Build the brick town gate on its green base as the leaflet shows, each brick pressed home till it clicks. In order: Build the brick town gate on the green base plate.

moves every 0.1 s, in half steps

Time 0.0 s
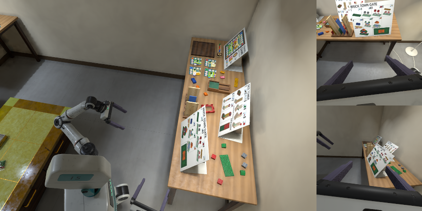C553 R499766319536529589592503461128e488803212 L444783431568573499500499400128e338779425

hold
R500496500 L500496500
R500488500e500488500 L500488500e500488500
R500476500e498476500 L500478500e498476500
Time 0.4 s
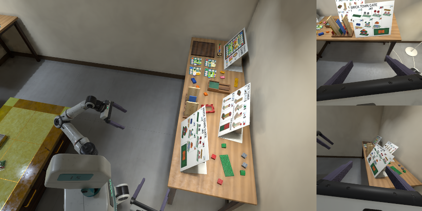C553 R499764319536529589592503461128e488802212 L444781431568573499500498400128e338778425

R500466500e498466500 L500466500e498464498
R500458500e502458500 L500456500e500458500
R500448500e507450503 L500448500e505456505
R500452500e506452503 L500452500e505458505
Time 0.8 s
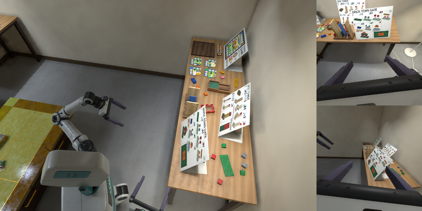C553 R499753319536529589592503461128e488792212 L444771431568573499500498400128e339769425

R500464500e500462500 L500462500e500462500
R500468500e498468500 L500468500e498466500
R500460500e500460500 L500462500e500462500
R500460500e500460500 L500460500e500460500
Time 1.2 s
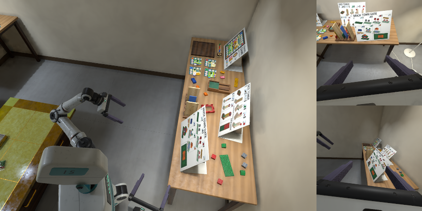C553 R499745319536529589592502461128e489784212 L444763431568573499500499400128e339761425

R500464500e498464500 L500464500e500462500
R500458500e500460500 L500460500e500460500
R500456500e500456500 L500456500e500458500
R500460500e500458500 L500458500e500458500
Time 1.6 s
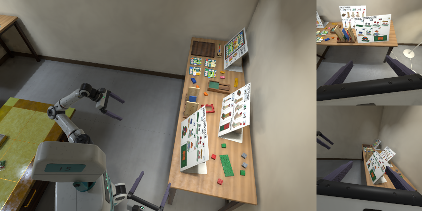C553 R499736319536529589592503461128e489775212 L444754431568573499500499400128e339752426

R500462500e500462500 L500462500e500460500
R500462500e498462500 L500462500e498462500
R500460500e498460500 L500460500e498458500
R500458500e500458500 L500458500e498456500
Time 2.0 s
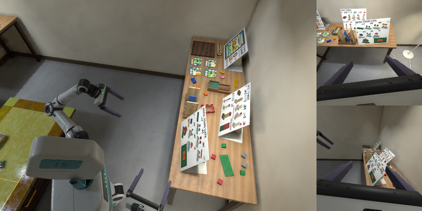C553 R499727319536529589592503461128e488766212 L444745431568573499500499400128e339743425

R500458500e500458500 L500458500e500458500
R500464500e496464497 L500464500e496462497
R500476500e493474495 L500476500e495468495
R500488500e495486495 L500488500e495482495
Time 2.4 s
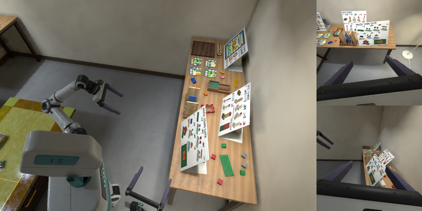C553 R499721319536529588592503461128e488758212 L444738431568573499500499400128e338734425

R500496500e500496500
hold
hold
hold
hold
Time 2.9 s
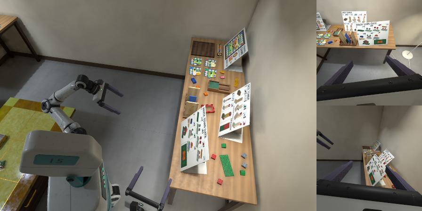C553 R499721319536529589592503461128e488758211 L444738431568573499500499400128e338734425

B500500502
L500500500 B501500506
B503500512
B504500518
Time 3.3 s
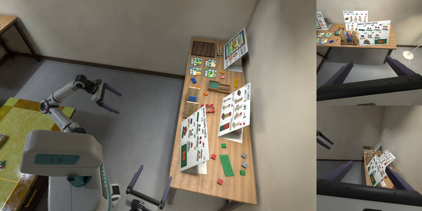C553 R499721322534529589593503464128e490758213 L442738433568573501502499400128e337734424

B505500524
B507500529
B508500535
R501500502 L499500502 B509501540
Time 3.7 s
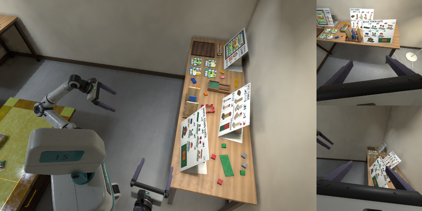C553 R501721332525529592596503473128e501758222 L433738437568573507512499401128e330734419

R499500502 B510501546
B511500551
L500500500 B512500555
B513501559
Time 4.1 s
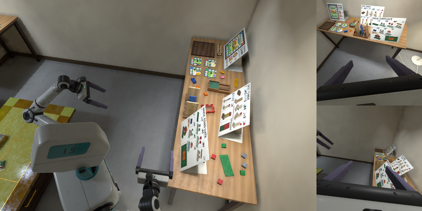C553 R501721350510529595599503489128e518758241 L416738442566573518528499404128e318734408

B513501564
B514501568
L498500499 B515501571
R500500500 B516501574
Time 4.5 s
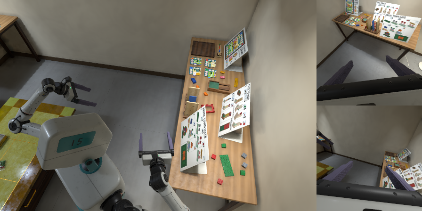C553 R496721373490529595599503510128e535758269 L394738445561573531547499412128e306734391

B517501576
B517501579
B518501581
B518502582
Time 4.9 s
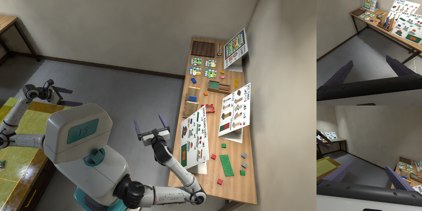C553 R485721398467529590594503534128e548758306 L368738443551573545567499426128e296734369

B518502583
B518501584
B518501584
B518501584
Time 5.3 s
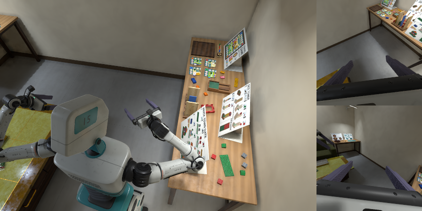C553 R467721420445529578582503557128e552758347 L343738434538573557584499446128e292734344

B518502583
B518502582
B517501581
B517501579
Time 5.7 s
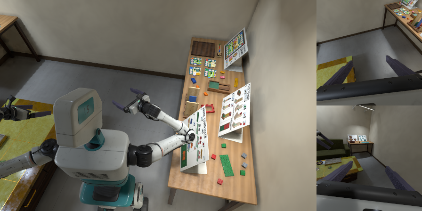C553 R445721436427529562565503576128e545758388 L321738419522573564595498469128e294734319

B517501577
B516501574
B515501571
B514501567
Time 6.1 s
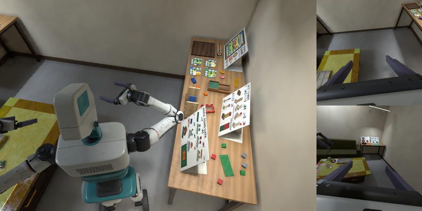C553 R422721446415529544547503588128e530758422 L305738401507573568600499491128e301734297

B514501563
B513501559
B512500555
L500500500 B511500551
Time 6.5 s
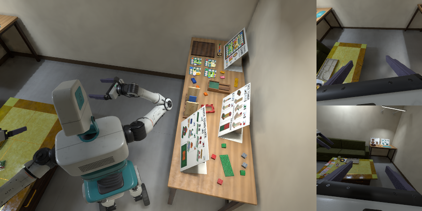C553 R402721450409529528530503595128e513758446 L296738385495573568600498508128e311734282

B510500546
B509501540
B507501535
L500500500 B506500529
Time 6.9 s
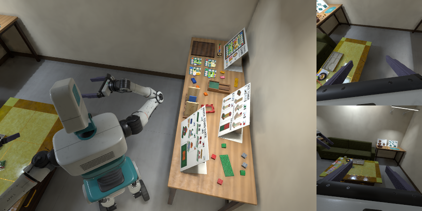C553 R389721450406529517519503598128e498758460 L291738373487573567598498520128e319734272

B505500523
L501500503 B504500518
R502500501 B503500512
B501500506
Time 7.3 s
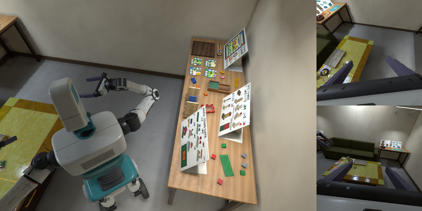C553 R384721450405529513514503599128e491758466 L289738369484573566597498525128e322734268

L502498501 B497500502
B488500500
B477500500
B466500500
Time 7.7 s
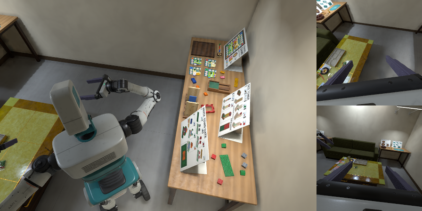C553 R387721445405529513514503599128e493758462 L293738363484573566597498525128e325734264

B456500500
B447500500
B441500501
B438500501
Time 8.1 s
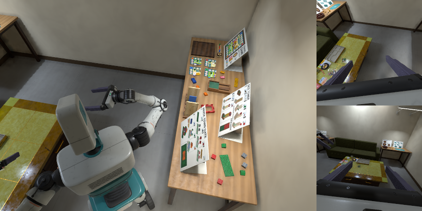C553 R400721423405529512514503599128e505758443 L305738342484573566597498525128e336734244

B436500500
B436500500
B439500500
B443500500
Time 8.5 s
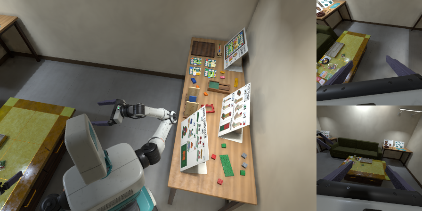C553 R414720399405529513514502599128e519758419 L319738318484573566597499525128e351734220

B450500500
B458500501
B468500501
B478500500
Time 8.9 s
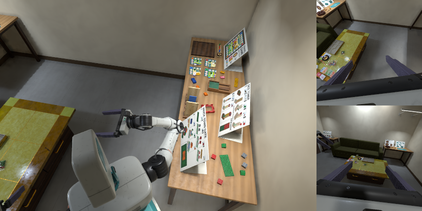C553 R423720384405529513514502599128e528758402 L328738302484573566597499525128e361734203

L498502504 B490500499
B498500495
B501500483
B500500468
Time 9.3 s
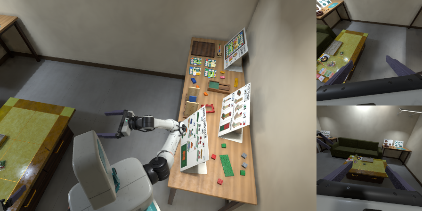C553 R426721385406529516517503598128e532758399 L329738306486573567598498522128e360734203

R503498499 L502500501 B500500454
R504500500 B499500443
B499500435
B500500431
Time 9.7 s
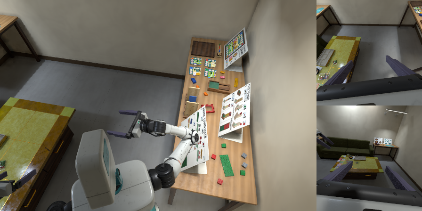C553 R444721388410529533535502594128e550758384 L334738329498573568600498504128e347734221

L502498501 B500500430
B500500432
L500500500 B500500438
B500500447
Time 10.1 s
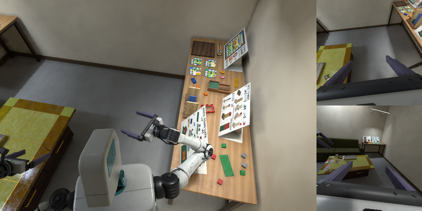C553 R464721389418529550553503585128e567758363 L345738353512573567599498484128e335734245

B500500458
B500500472
R498500500 L498500498 B500500488
hold
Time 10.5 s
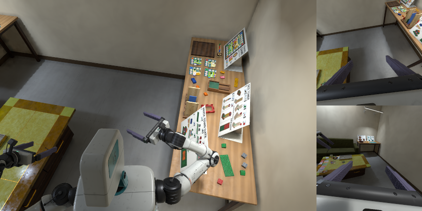C553 R471721388422529555559503581128e573758353 L349738361517573566597499477128e331734256

L498500498
hold
hold
R528498499498500500460
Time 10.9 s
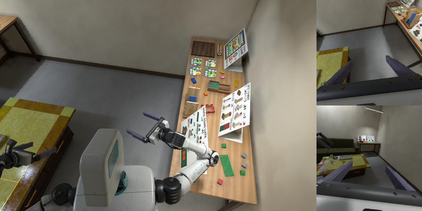C553 R472721388422529555558503581128e573758353 L349738360517573566597498477128e332734256

R558498496496502500460
R584500495494506498460
R600500494490508496460e534508437
R608500494486510494460e524508449
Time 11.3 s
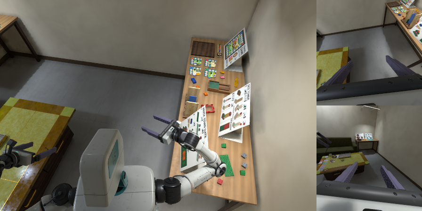C553 R491720387425533557562507578080e581760340 L349738360517573566597498477128e332734256

R610502494484512491462e521502461
R614506494484514487500
R616506494481518483500
R614508496479520479500
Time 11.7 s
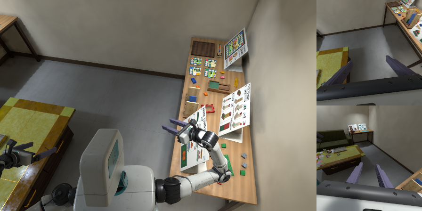C553 R516721386436548560571510569050e585759332 L349738360517573566597498477128e332734256

R610510496479520477500
R606512494481522475500e528444449
R600512492481522473500e528438441
R594510493481522473500
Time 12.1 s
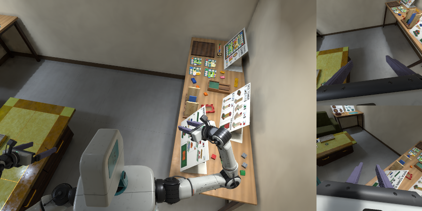C553 R538723384455567560582505557050e591747322 L349738360517573566597498477128e332734256

R590510495481522473500
R586512495483524475500
R586512493483524475500
R588512493483524475500
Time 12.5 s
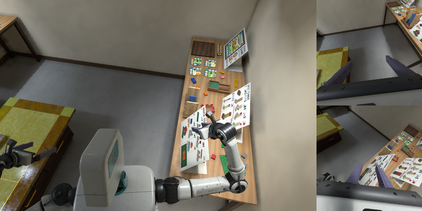C553 R557726383479581555591494542050e593737314 L349738360517573566597499477128e332734256

R584510493485522477500
R556506496489514482500
R528502499494508490500e500482488
R518504497498506496500e500500500
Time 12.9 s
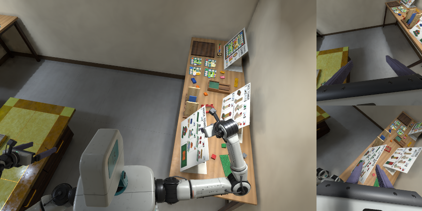C553 R568727382494586551593487533050e594731311 L349738360517573566597498477128e332734256

R518506497498506498500e500506504
R518504499498504498500e502498498
R516502497498504496500
R514502498498504496500e502490494
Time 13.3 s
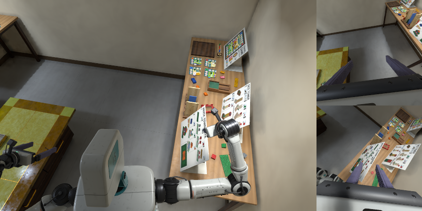C553 R572728382497587549594486531050e594731310 L349738360517573566597498477128e331734256

R516502497498504496500e501476462 Le498500500
R516502497500504496500e501474458
R520502495500506496500e499482470
R516504499498504498500e500492486
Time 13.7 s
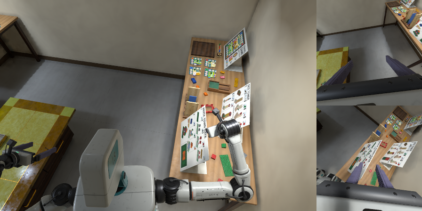C553 R575728381501587549595484528050e594727304 L349738360516573566597499477128e332734256

R516506501496504498500e498488490
R528504499496508494500e497482478
R566512494494516488500e490460452
R600518490494524486500e484448435
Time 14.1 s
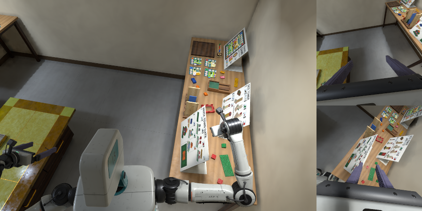C553 R586731381510589544596479520050e592722298 L349738360517573566597498477128e332734256

R612524490494528490500e478446433
R612528490498528494500e480460451
R610534490500526496500
R606538492502526498500
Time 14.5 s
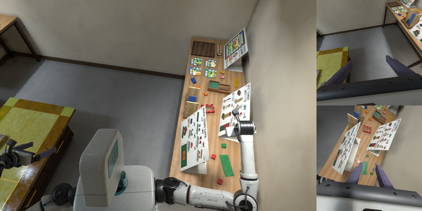C553 R610737378522589539597476501050e589714288 L349738360517573566597498477128e332734256

R602546494506526502500
R598552495508524506500
R592558495508522508500
R584568497510522510500
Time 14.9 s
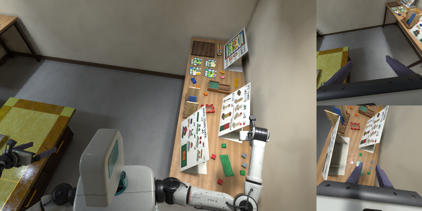C553 R631749377524589539597482482050e589717286 L349738360517573566597498477128e332734256

R578576499512522510500
R572582497512520510500
R564588498510520510500
R556592500508520510500
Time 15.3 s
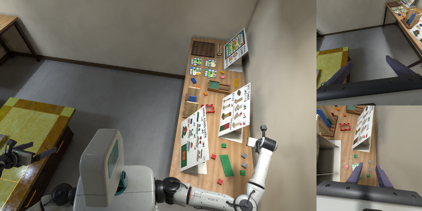C553 R646768376523587543594492466050e590721285 L349738360517573566597498477128e332734256

R548598500508520510500
R542602501508520508500
R536602499506518504500
R530604499506518502500e506520514
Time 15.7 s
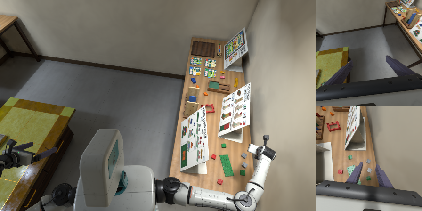C553 R656790376525586544588498453050e591724288 L349738360517573566597498477128e332734256

R524606501504520502500e507522520
R520608499504518500500e507518524
R518608499502516500500e507520532
R516606499502516500500
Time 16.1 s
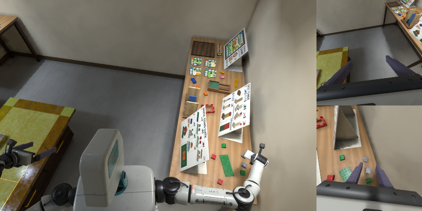C553 R660814376530585542581501442050e593729294 L349738360517573566597498477128e332734256

R514602500502516498500
R512596498500514498500
R508578498500508498500
R504554498500504498500
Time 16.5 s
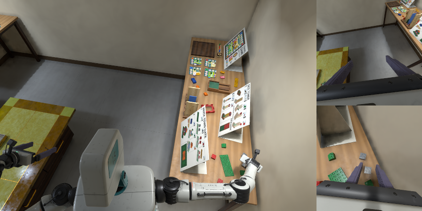C553 R662833375534585540576500435050e594734303 L349738360517573566597498477128e332734256

R502526498
hold
hold
hold
R498516498
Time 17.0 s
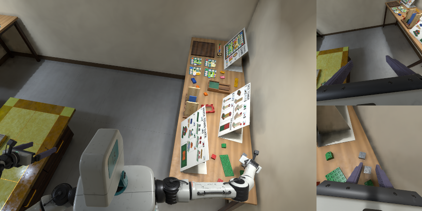C553 R663835375535585540576500435050e594735305 L349738360517573566597499477128e332734256

R494532498
R494540500
R498538498
R498532500
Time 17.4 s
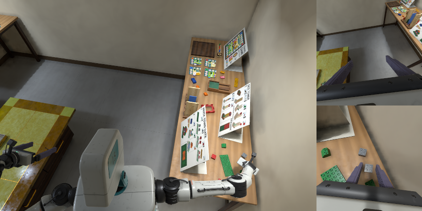C553 R662843375535585540576500435050e594738310 L349738360517573566597499477128e332734256

R500522500
R502510500
R500504498
hold
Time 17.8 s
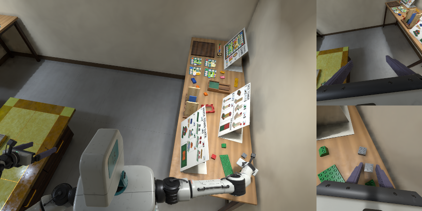C553 R662846375535585540576500435050e594740312 L349738360517573566597499477128e332734256

R500500500500500500460
R500500500500500500460
R500500500500500500460
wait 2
R500500500500500500467
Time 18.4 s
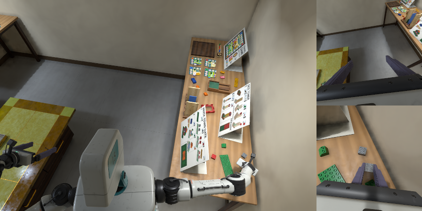C553 R662846375535585540576500435031e594740312 L349738360517573566597499477128e332734256

hold
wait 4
R494476500500494500500
R486454498498486500500
R470456491496476500500
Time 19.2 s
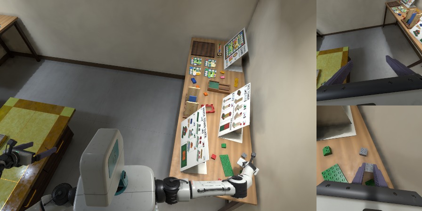C553 R660841375533585541579499439031e594737307 L349738360516573566597499477128e332734256

R452470490494468500500
R446484490494466500500e500486454
R448490490494464500500
R450494490496464500500
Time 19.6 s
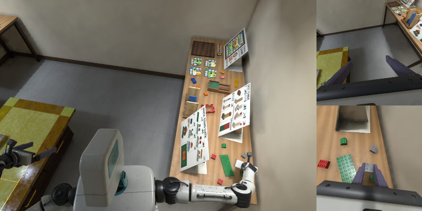C553 R649836373523587544592496460031e594733298 L349738360516573566597499477128e332734256

R452496490498464500500
R452496492502464504500
R450498490504464506500
R446500488506464506500
